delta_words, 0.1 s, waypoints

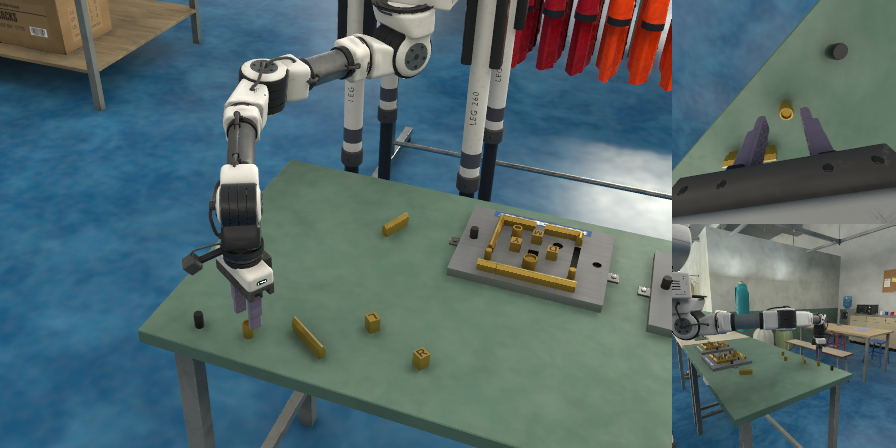R -144 873 980, 0 100 0, -59 0 81, 40. Base. Camera 927, 1 57 82, 100 -1 0

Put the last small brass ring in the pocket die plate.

R left 1 down 17 away 2 tipaway 0 B500500500
